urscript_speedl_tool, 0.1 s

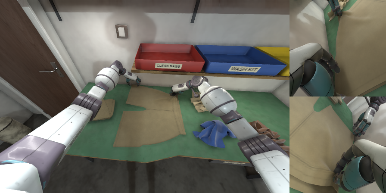R 273 616 625, 5 94 33, -97 -4 26, 0, tips 23 60 151, 29 79 153, 7 54 151. L -111 620 775, 6 97 25, -100 6 2, 58, tips 21 -18 153, 30 -97 155, 6 -97 155. Base. Head 6 46. Camera 1468, 0 72 70, 100 0 0

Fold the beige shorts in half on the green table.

speedl(in_tool([0.000, 0.000, 0.000, 0.00, 0.00, 0.00]), a=5) # right
rq_move(254) # right
set_thumb([0.000, 0.000, 0.000]) # right
set_index([0.000, 0.000, 0.000]) # right
set_middle([0.000, 0.000, 0.000]) # right
speedl(in_tool([-0.005, 0.009, 0.027, 0.00, 0.00, 0.00]), a=5) # left
rq_move(130) # left
set_thumb([0.000, 0.000, 0.000]) # left
set_index([0.000, 0.000, 0.000]) # left
set_middle([0.000, 0.000, 0.000]) # left
set_base([0.000, 0.000, 0.00])
set_head([0.00, 0.00])
